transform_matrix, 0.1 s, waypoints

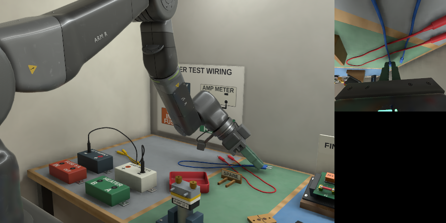R 779 -50 25, 33 -63 -70, 89 45 1, 7. Base. Camera -28 -394 347, 75 63 -20, 64 -77 0
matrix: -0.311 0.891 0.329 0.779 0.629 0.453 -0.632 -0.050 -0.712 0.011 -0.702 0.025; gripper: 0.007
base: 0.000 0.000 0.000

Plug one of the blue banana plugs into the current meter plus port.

matrix: -0.307 0.903 0.300 0.772 0.679 0.428 -0.596 -0.045 -0.667 0.021 -0.745 0.041; gripper: 0.000
